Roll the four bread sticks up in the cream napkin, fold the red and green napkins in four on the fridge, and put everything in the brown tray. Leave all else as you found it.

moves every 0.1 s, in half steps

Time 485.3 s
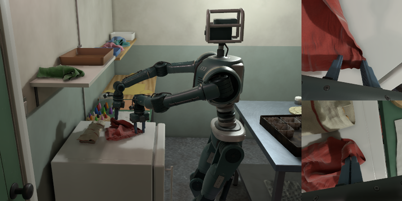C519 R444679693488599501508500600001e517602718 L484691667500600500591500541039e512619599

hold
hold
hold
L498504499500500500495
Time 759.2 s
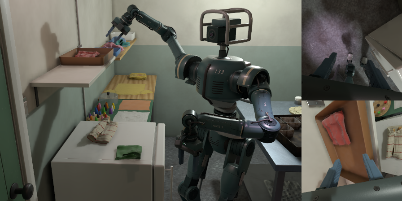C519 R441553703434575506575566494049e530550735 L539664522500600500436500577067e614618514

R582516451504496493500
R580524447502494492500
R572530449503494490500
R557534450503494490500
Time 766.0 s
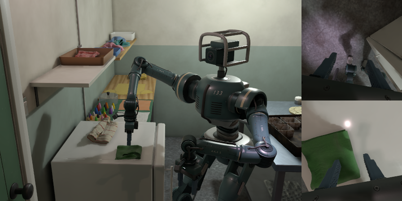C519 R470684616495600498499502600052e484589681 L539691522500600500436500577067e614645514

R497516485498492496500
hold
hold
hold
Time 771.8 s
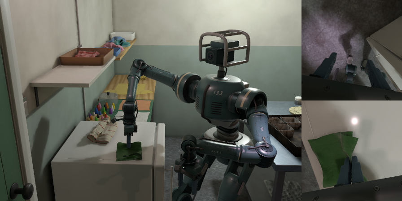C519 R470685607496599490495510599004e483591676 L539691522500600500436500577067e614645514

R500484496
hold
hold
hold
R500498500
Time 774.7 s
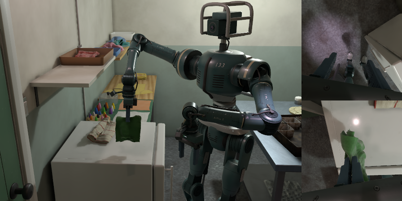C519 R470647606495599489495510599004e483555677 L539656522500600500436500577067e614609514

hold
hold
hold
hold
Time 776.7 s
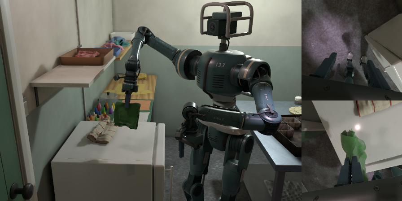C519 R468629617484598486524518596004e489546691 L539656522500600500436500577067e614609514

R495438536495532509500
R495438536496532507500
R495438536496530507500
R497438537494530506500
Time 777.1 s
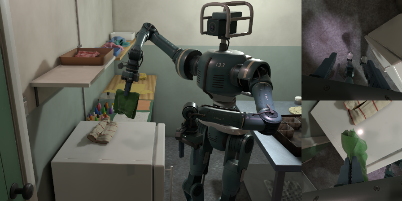C519 R467616625476596487544523587004e496541702 L539656522500600500436500577067e614609514

R497438537493532508500
R495438536495532509500
R495438536495530509500
R496438535494530510500e529498538
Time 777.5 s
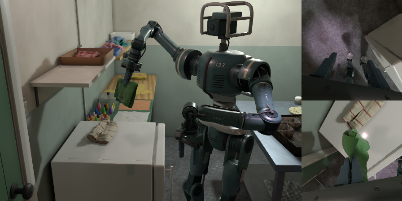C519 R466602633467594488561531573004e503539711 L539656522500600500436500577067e614609514

R496440535492530514500e528498535
R496438535491528516500
R496436535491530516500
R499438534492530514500
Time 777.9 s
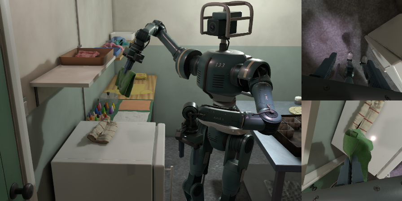C519 R465589641454588491571543556004e509538718 L539656522500600500436500577067e614609514

R499438534492530514500
R499440534492530514500
R498438536491530516500
R496438535492530514500
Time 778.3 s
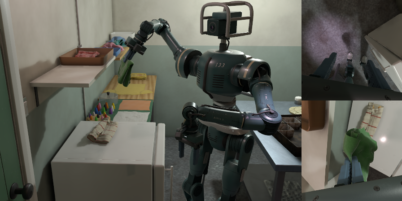C519 R465575648444583496576554536004e516536723 L539656522500600500436500577067e614609514

R496438535492530514500
R496440535491528516500
R495438536491528516500
R495436536492526514500
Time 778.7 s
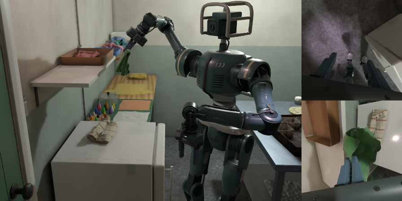C519 R464562656435576503576564515004e523534725 L539656522500600500436500577067e614609514

R493436535493522512500
R487432539492516509500
R482426543492512509500
R477428542492510509500
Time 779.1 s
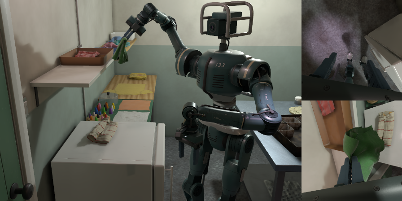C519 R461547665430571506572570503004e528533726 L539656522500600500436500577067e614609514

R472432539492508509500
R468444535493508508500
R463458532493508508500
R457476526496506507500
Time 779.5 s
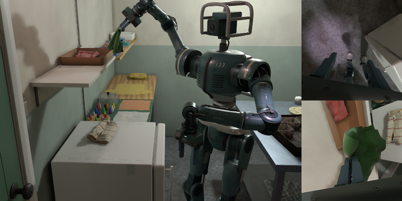C519 R454536672427568506568574495004e529532727 L539656522500600500436500577067e614609514

R450490522497504505500
R439496520500502504500
R432498521
R425498521501500503500
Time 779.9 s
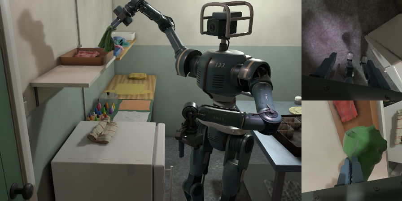C519 R441535677425566507566575494004e524533725 L539656522500600500436500577067e614609514

R422498519
R420498518501500503500
R424500516500500504500
R429500514500500504500
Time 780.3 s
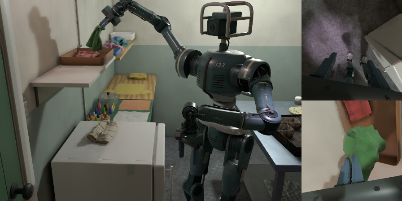C519 R424534680424565507564576494004e518533720 L539656522500600500436500577067e614609514

R430500512500500507500
R429504510500500507500
R430508508500500507500
R431512506500500507500
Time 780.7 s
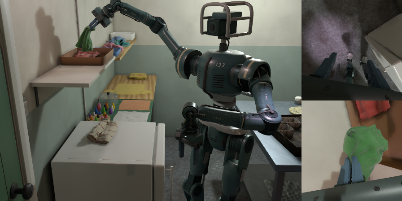C519 R409535682421561507561579494004e511534715 L539656522500600500436500577067e614609514

R436514506502500508500
R439516506502500508500
R443516506499500509500
R449518505
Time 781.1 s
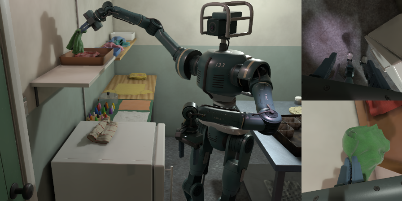C519 R396539683418557507556582495004e505536709 L539656522500600500436500577067e614609514

R455520506500500504500
R460522505501500505500
R463526504
R466530503501500503500
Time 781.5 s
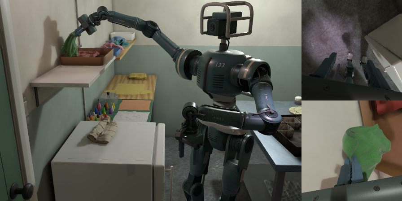C519 R387544684417555508554584495004e500538706 L539656522500600500436500577067e614609514

R470532503500500504500
R477526503
R487518502
R496508500
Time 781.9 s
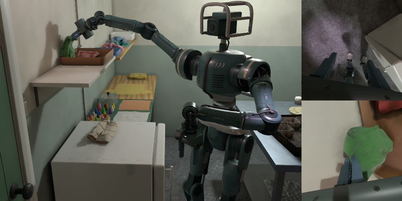C519 R383549684416553508553585495004e497541705 L539656522500600500436500577067e614609514

R498504499
hold
hold
hold
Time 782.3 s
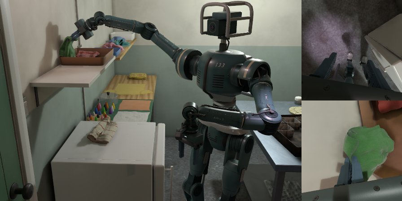C519 R383549684416553508553585495004e497541704 L539656522500600500436500577067e614609514

hold
hold
hold
hold
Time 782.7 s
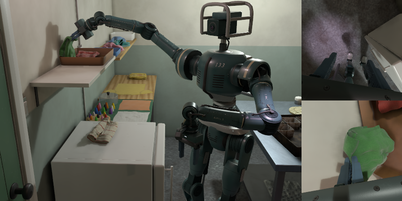C519 R383549684416553508553585495004e497541704 L539656522500600500436500577067e614609514

hold
hold
hold
hold
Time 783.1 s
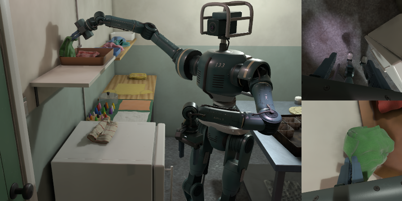C519 R383549684416553508553585495004e497541704 L539656522500600500436500577067e614609514

hold
R503508499e498508508
R504516500499500497500
R509524501499500495500
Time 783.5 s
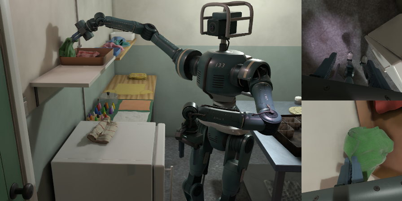C519 R383552684416554508554584495004e497542706 L539656522500600500436500577067e614609514

R514526499500500493500
R519524499500500493500
R520520498499500490500
R525518496499500490500
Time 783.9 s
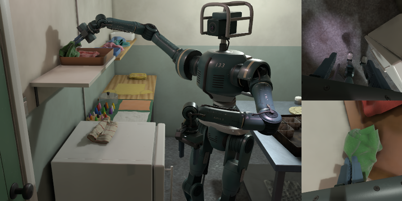C519 R387557684420560507559580494004e498543709 L539655522500600500436500577067e614609514

R528518496499500490500
R533514496500500488500
R535512495500500488500
R530508497498500492500
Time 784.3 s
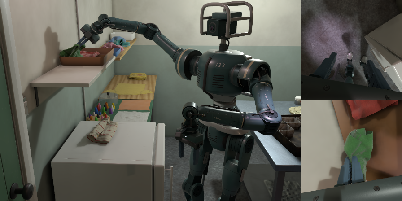C519 R394560683425565507565576494004e501542712 L539656522500600500436500577067e614609514

R522504499499500495500
R510502499
hold
R500500500
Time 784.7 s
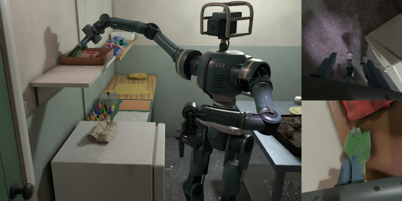C519 R396560683426567507566575494004e502542713 L539656522500600500436500577067e614609514

hold
hold
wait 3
R507506500499500495500
R516512500499500490500
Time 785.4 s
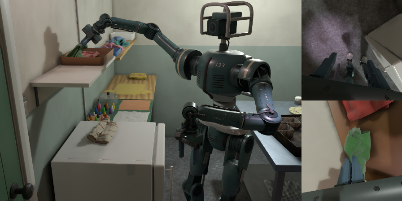C519 R397560683427568507567574494004e502542713 L539656522500600500436500577067e614609514

R522518501499500486500
R524524503499500481500
R522528501499500478500
R518530501497500477500
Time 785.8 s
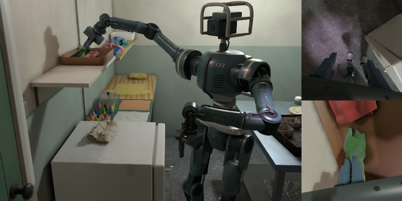C519 R402565684436577506576564493004e502542713 L539656522500600500436500577067e614609514

R512530500497500477500
R507530500499500478500
R505534499499500478500
R506534501497500477500
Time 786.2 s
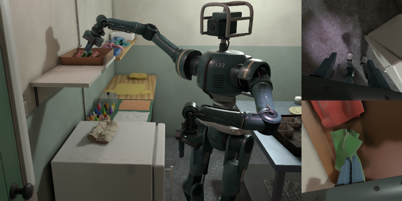C519 R404572683449586505586551492004e499543710 L539656522500600500436500577067e614609514

R504526500498500483500
R503518499500500488500
hold
hold
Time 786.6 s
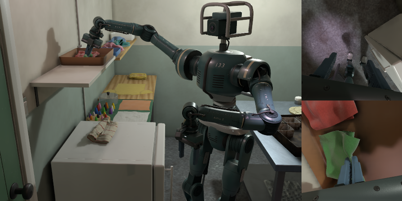C519 R404576683458591504590542492004e496544707 L539656522500600500436500577067e614609514

hold
hold
R500502500
R497504501498502499500
R495506501
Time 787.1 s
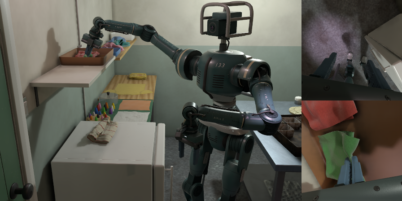C519 R404577683458591504590542491004e496544706 L539656522500600500436500577067e614609514

R491506499499500497500
R489508498
R491508499
R496504500
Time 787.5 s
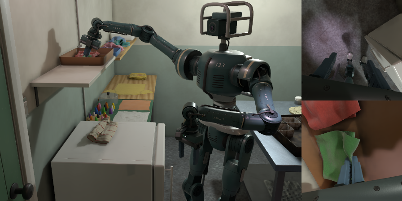C519 R402578683459591504591541491004e494545704 L539656522500600500436500577067e614609514

hold
hold
R503498499501500498504
R504498500501500498508
R505496499500500500500
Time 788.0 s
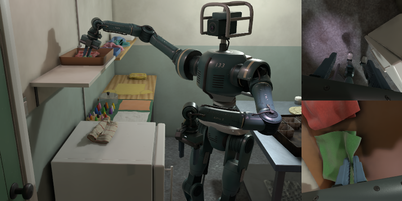C519 R403578683460591504591540492012e494545704 L539656522500600500436500577067e614609514

R505496499500500500506
R505498499
R505498499500500500506
R506498501
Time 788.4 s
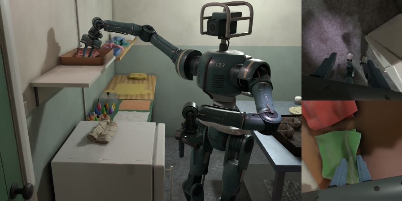C519 R404577683460591504591541491024e495544705 L539656522500600500436500577067e614609514

R506496501500500500506
R507498500
R505498499500500500507
R505498499
